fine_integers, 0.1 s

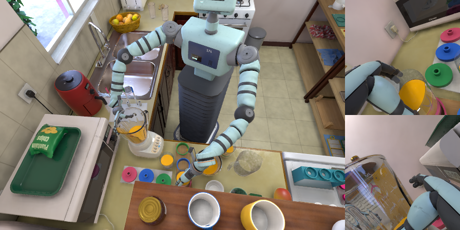R 588 -192 1141, -3 100 4, 99 2 14, 81, tips 13 -31 89, 18 110 90, 3 110 91. L 670 208 1064, -4 -17 -99, -98 22 1, 80, tips 13 9 104, 18 -87 105, 3 -81 105. Base. Camera 857 306 2026, -43 -30 -85, -51 86 -5
58840,-19197,114148,-10899,-12948,-13112,8060,1272,-3104,8922,1817,10996,8966,334,11032,9076,66967,20764,106437,18747,-23411,1536,7992,1275,866,10370,1761,-8720,10472,333,-8052,10540,0,0,0

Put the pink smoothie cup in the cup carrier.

58773,-19188,114187,-10887,-12946,-13117,8060,1271,-3052,8925,1826,11000,8960,321,11101,9145,66940,20820,106573,18789,-23446,1551,6457,1275,-602,10662,1686,-7867,10693,390,-7237,10530,-6,1,4
